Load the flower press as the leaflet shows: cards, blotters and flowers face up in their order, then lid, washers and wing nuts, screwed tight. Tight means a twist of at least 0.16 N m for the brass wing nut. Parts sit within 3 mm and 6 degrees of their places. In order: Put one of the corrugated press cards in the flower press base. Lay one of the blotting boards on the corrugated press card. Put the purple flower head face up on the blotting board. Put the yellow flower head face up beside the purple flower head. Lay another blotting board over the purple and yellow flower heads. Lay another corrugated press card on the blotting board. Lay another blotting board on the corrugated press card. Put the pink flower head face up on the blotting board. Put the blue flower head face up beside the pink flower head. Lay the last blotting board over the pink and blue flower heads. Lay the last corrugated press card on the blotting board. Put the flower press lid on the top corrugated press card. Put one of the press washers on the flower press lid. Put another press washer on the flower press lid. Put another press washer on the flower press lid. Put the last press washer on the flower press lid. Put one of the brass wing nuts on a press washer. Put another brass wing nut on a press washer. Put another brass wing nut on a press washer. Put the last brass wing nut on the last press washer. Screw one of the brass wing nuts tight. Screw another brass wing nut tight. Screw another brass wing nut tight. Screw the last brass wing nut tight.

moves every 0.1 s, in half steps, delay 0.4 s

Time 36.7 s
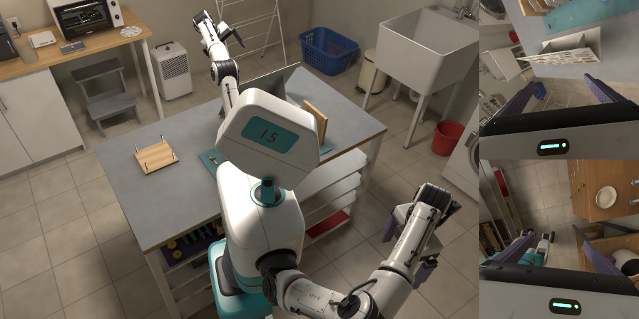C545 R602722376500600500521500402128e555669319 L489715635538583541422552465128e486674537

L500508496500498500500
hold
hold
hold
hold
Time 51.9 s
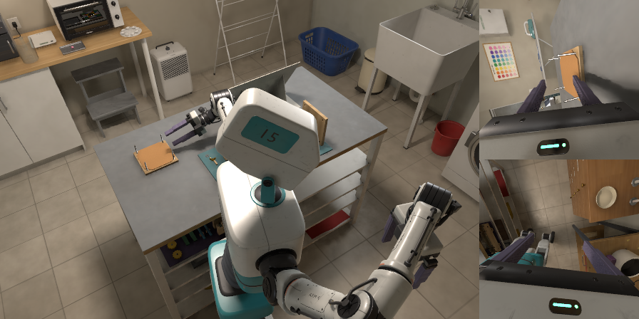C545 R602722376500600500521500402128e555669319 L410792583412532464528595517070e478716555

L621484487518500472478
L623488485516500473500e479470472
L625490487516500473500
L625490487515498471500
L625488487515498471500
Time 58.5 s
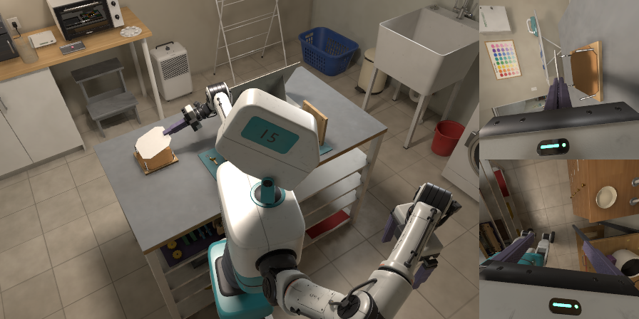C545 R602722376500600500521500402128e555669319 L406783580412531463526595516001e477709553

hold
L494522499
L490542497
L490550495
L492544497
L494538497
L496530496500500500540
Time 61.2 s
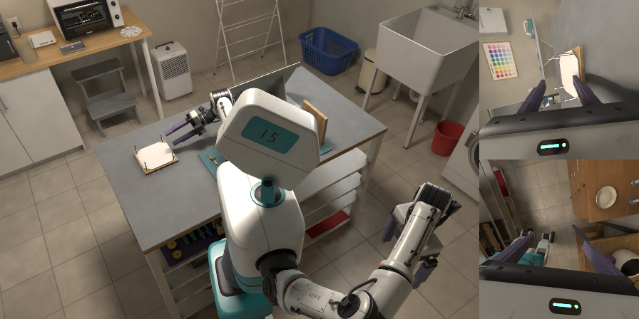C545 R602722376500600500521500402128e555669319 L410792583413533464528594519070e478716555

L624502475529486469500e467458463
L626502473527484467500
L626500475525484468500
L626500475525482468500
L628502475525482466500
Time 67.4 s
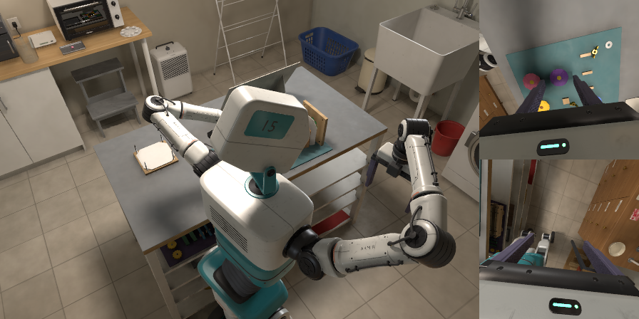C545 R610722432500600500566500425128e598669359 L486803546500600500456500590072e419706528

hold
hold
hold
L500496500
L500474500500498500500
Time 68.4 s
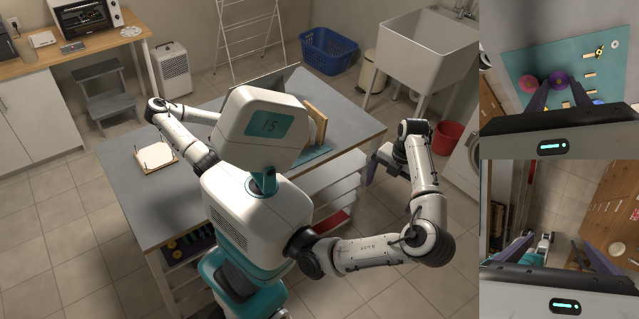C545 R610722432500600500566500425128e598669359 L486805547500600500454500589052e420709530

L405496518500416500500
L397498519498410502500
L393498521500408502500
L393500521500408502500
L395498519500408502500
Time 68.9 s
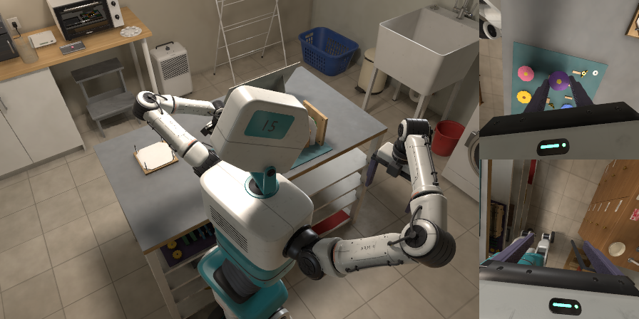C545 R610722432500600500566500425128e598669359 L474792549500600500417500555052e415693517

L395498519500410502500
L395498521500410502500
L393498521500408502500e499492484
L393500519500408502500
L395500519500410502500
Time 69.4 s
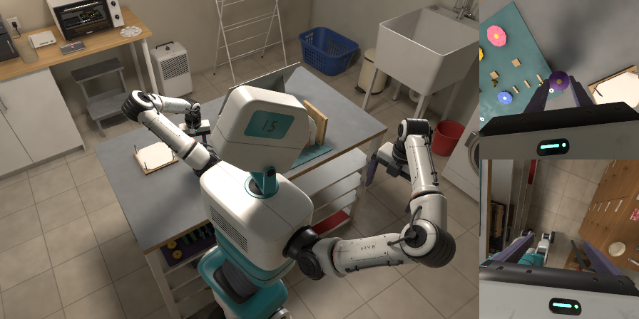C545 R610722432500600500566500425128e598669359 L445791554500600500404500471052e413682502

L395498519500410502500
L397498521500410502500
L397498521500410502500
L401500519500410502500e496520522
L407500518500416502500
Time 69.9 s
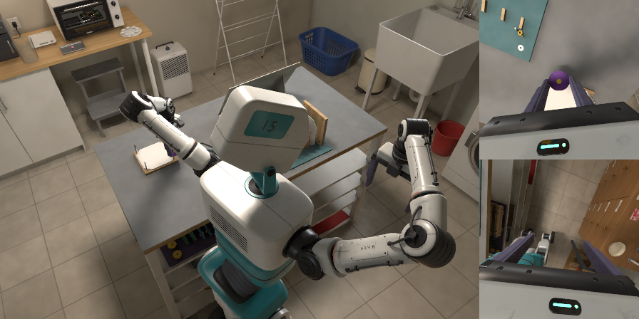C545 R610722432500600500566500425128e598669359 L416791560501600500461500408052e413680499

L421504515500426502500
L443522511500442502500
L466544507500458502500
L484552503500474502500
L496546500500486502500
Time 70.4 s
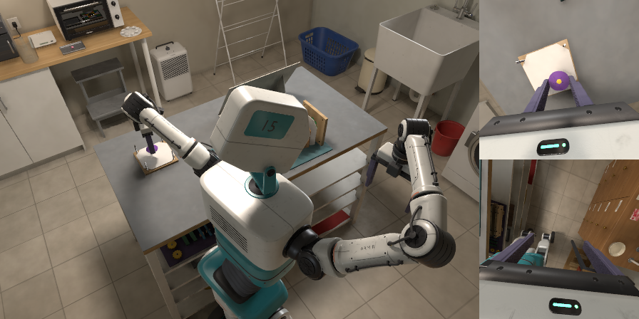C545 R610722432500600500566500425128e598669359 L390791565501600500542500409052e412684504

L500526500500494500500
L500508500500498500500
hold
hold
hold
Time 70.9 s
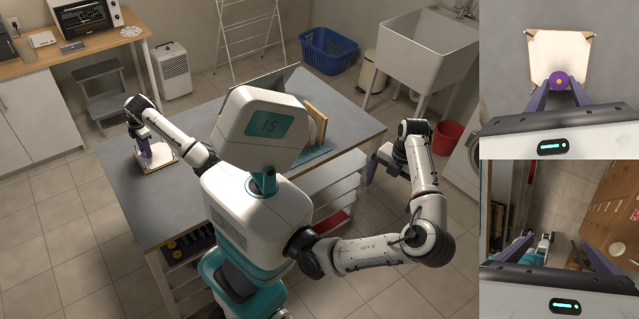C545 R610722432500600500566500425128e598669359 L383802566500600499567499426052e412691511

L500512502500506500500
L498524504500510500500
L500526502
L500520500
L500512500
L500506500500500500512
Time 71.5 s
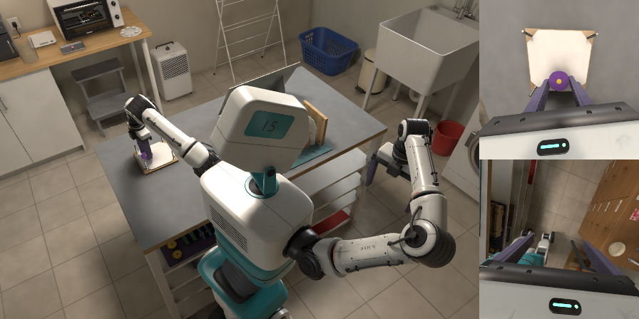C545 R611722432500600500566500425128e598669359 L383804566500600499565499424052e412693512

hold
hold
hold
hold
hold
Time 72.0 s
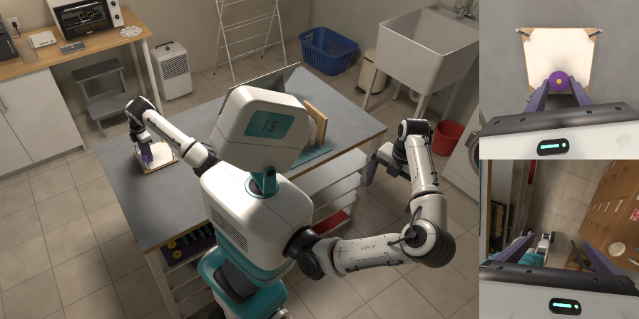C545 R610722432500600500566500425128e598669359 L383808566500600499564499423052e411696513

hold
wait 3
L500482500500504500500
L500460500500510500500
L502436500500524500500e497470470
L506426499500542500500
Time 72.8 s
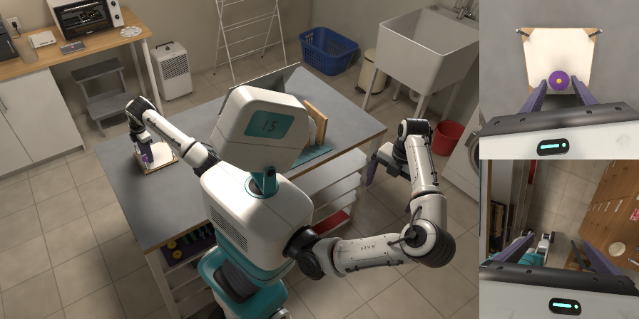C545 R610722432500600500566500425128e598669359 L383808566500600499564499423064e411696513

L522440494500558500500
L543464490500572500504
L563484488500584498500
L573496486500592498506
L577502483500594500500e491492471
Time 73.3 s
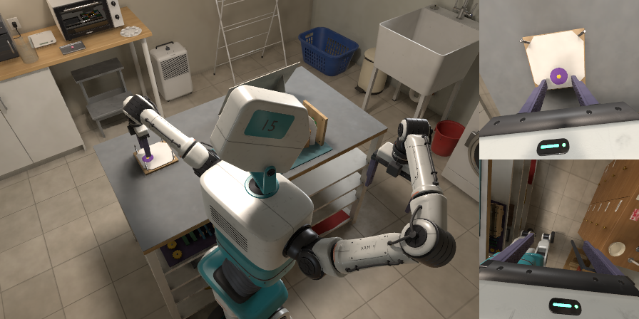C545 R610722432500600500566500425128e598669359 L383795566500600500549500413064e411690508

L579502485500594500500
L579502485500596498500
L577502483500596498500
L579502483500594498500
L579502483498594498503e492512495
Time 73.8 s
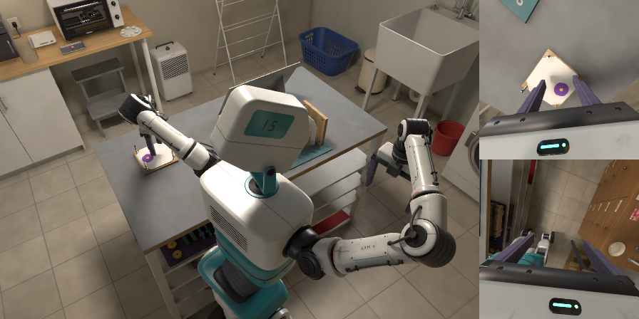C545 R610722432500600500566500425128e598669359 L400791563499600500471500404070e410684500

L579502485498596500500e490516499
L579502485500596500500
L579502483500594498500
L577502483500594498500
L577502485500596498500
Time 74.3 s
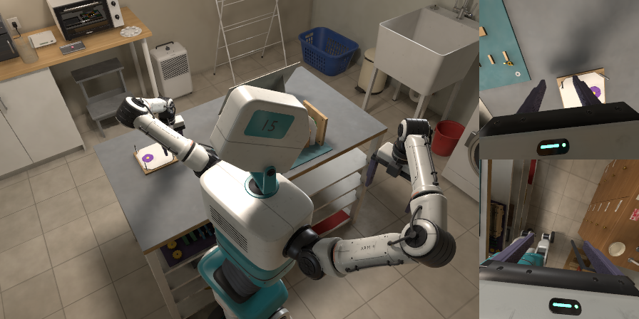C545 R611722432500600500566500425128e598669359 L422791559500600500407500464070e409684496

L579502485498596498500
L579502485498594500500e497530532
L579502483500594500500
L579502483500596498500
L577502483500596498500
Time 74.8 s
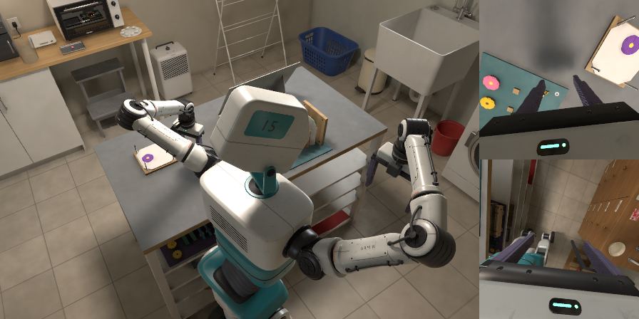C545 R610722432500600500566500425128e598669359 L443791554500600500414499552073e407688499

L577502485500594500500
L579502485500594500500
L579502485498596500500
L577502483498596500500
L577504483500594498500
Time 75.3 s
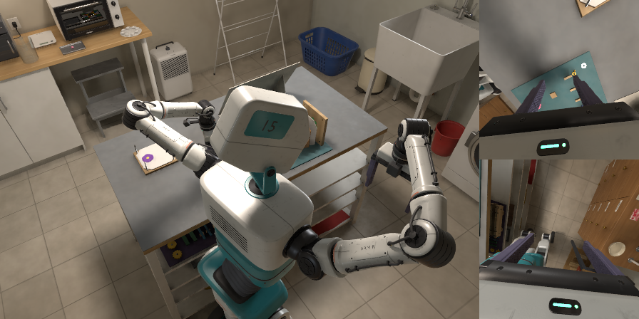C545 R610722432500600500566500425128e598669359 L464792550500600500488500599073e408696509

L577502485500594498500
L575502485500596500500
L575502485500596500500
L575502485500594500500e571596550
L573502486500594500500e576584541
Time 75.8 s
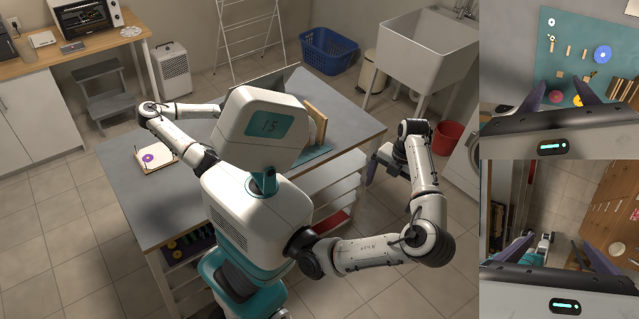C545 R610722432500600500566500425128e598669359 L486792546500600500571500570073e415711525

L571502486500590500500e575568533
L563504486500582500500
L543516492502568500500
L524530496502554500500
L508532497500538500500
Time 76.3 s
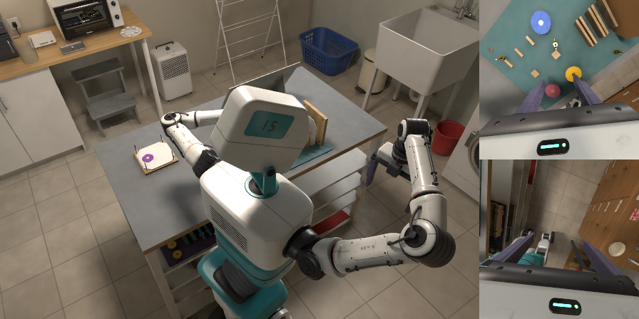C545 R610722432500600500566500425128e598669359 L506793542500600500599500488073e432736540

L502526498500524498500
L500514500
L500504500500502500500
hold
hold
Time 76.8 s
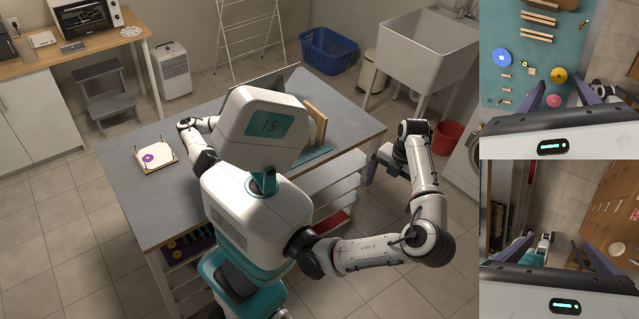C545 R610722432500600500566500425128e598669359 L516798540500600500575500434073e443745543

hold
L500520500
L498540500
L498544500
L498534500
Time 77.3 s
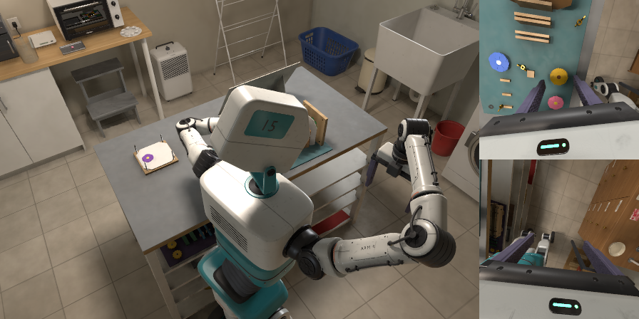C545 R610722432500600500566500425128e598669359 L516800540500600500572500431073e443745543

L500522500
L500512500500500498476
hold
hold
hold
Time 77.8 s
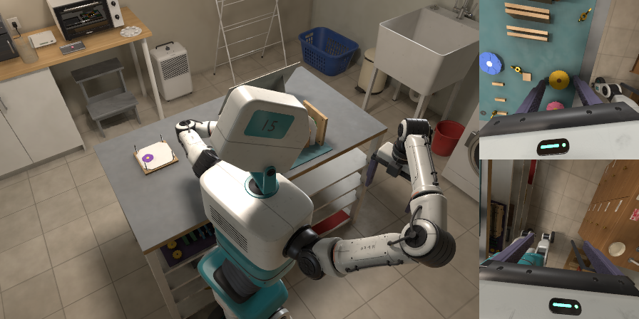C545 R610722432500600500566500425128e598669359 L516808540500600500572500431073e441747542

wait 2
L500496500
L500474500500498500500
L496446500500494500500
L480424506500486502500
L459420514500476502500
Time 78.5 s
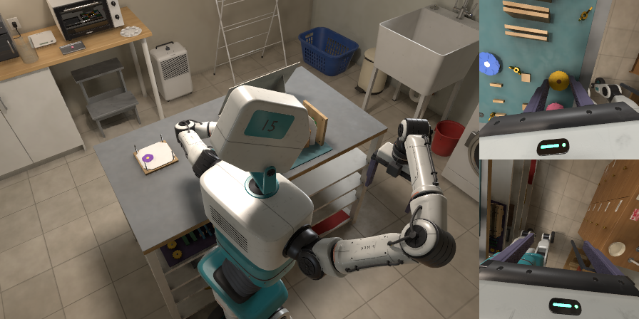C545 R610722432500600500566500425128e598669359 L516809540501600500572500431052e441747542

L426446523500466500500
L394480531498460500500
L381496537498458500500
L381498539500456500500e414364415
L381498539500456500500
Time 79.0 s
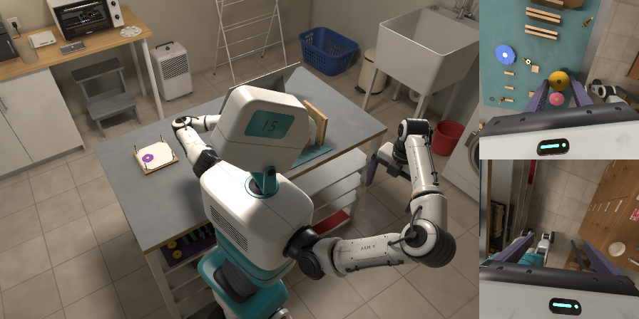C545 R611722432500600500566500425128e598669359 L512795541500600501579500439052e438741542

L379498539500456500500
L377498539500456502500
L377498539500458502500
L379498539500458502500
L379498539500456502500
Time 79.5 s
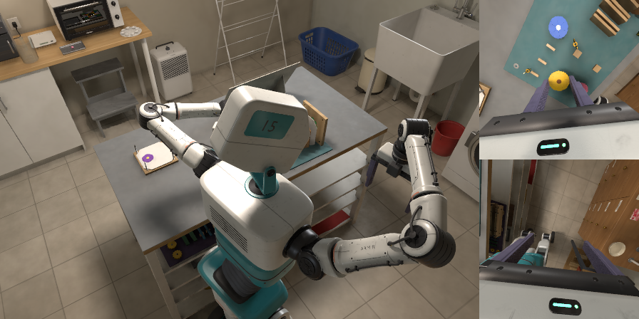C545 R611722432500600500566500425128e598669359 L481792551501600500597499475052e413708522

L379498539500456502500
L379498539500456502500e488498475
L379500539500456502500
L379500539500456502500
L381498537500456502500
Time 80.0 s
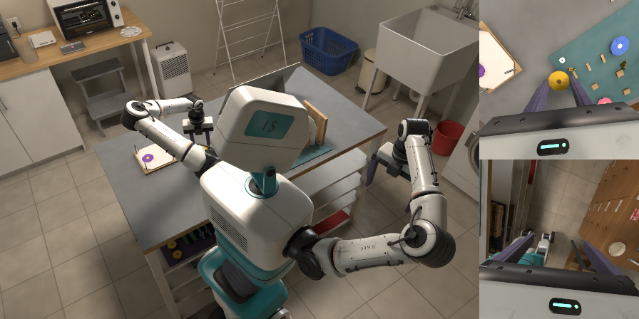C545 R610722432500600500566500425128e598669359 L448791561501600500599499516052e407695505

L385502536500456502500
L406522530502462502500
L432542522502470502500
L465552513500480502500
L490548505500490502500
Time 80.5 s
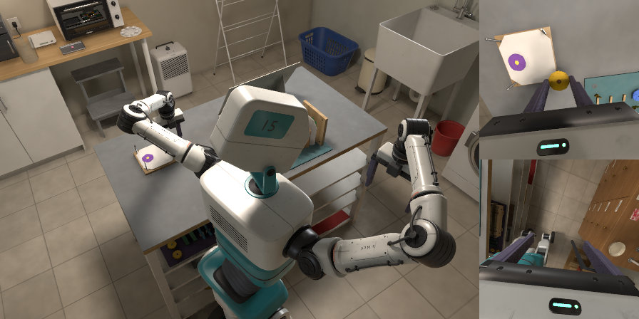C545 R610722432500600500566500425128e598669359 L415791571501600500584500555052e405696502

L500528502
hold
hold
hold
hold
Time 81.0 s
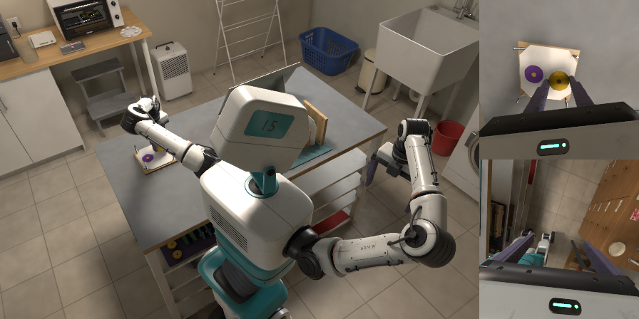C545 R610722432500600500566500425128e598669359 L399801576500600500567500574052e405702508

L502514498
L502526498
L502526500
L500518502
L500512500
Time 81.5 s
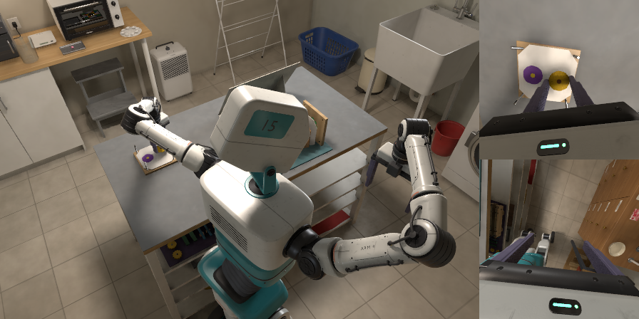C545 R610722432500600500566500425128e598669359 L399802576500600500568500574052e405703508

L500508500500500500511
hold
hold
hold
hold
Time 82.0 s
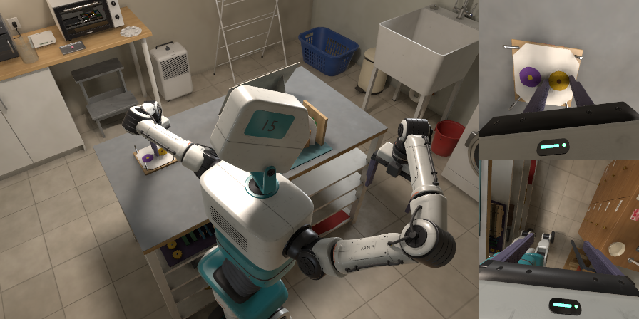C545 R610722432500600500566500425128e598669359 L399808576500600500568500574052e405705510

hold
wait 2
L500482500
L500462498
L504440498
L516428495500502500486
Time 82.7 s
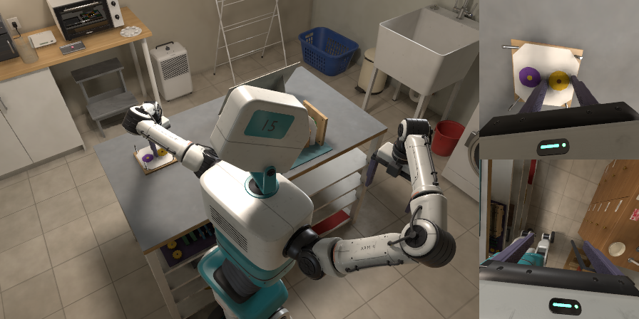C545 R610722432500600500566500425128e598669359 L399808576500600500568500574063e405705510

L548440480500506500500e497468466
L579460465500508500500
L599472459500508498500
L605478459498510498500
L607482456498510498500
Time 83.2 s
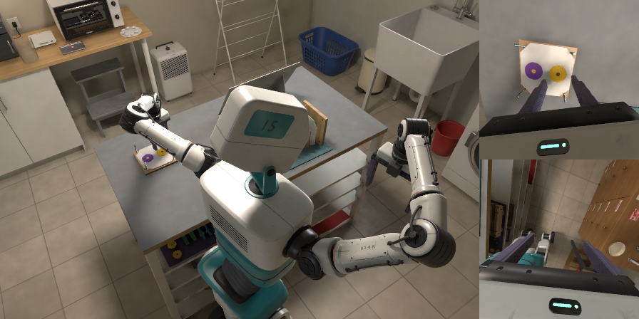C545 R610722432500600500566500425128e598669359 L402794575500600501568500573063e405699506

L607482456498510498500
L603482457500508498500
L593486462500508498500
L562502474498506498500
L529518489498504498500
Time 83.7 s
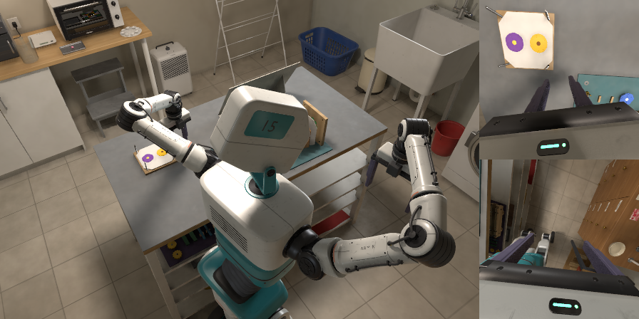C545 R610722432500600500566500425128e598669359 L429787564499600501575500567049e406690499

L510516497
hold
hold
hold
B500500499
